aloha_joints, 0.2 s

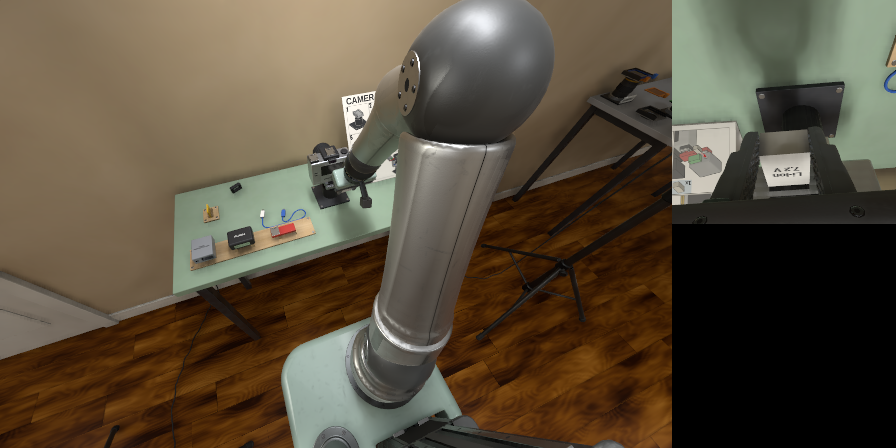R joints 20 12 6 130 26 12 -39, 497 -94 115, 46 0 -89, 0 100 0, 37. Torso joints 463. Base. Camera 1 124 665, 56 -21 -81, -35 -94 0
[0.353, 0.215, 0.104, 2.273, 0.453, 0.214, -0.679, 0.34, 0.463, 0.000, 0.000, 0.000]

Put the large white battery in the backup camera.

[0.324, 0.222, 0.079, 2.261, 0.433, 0.221, -0.645, 0.25, 0.463, 0.000, 0.000, 0.000]
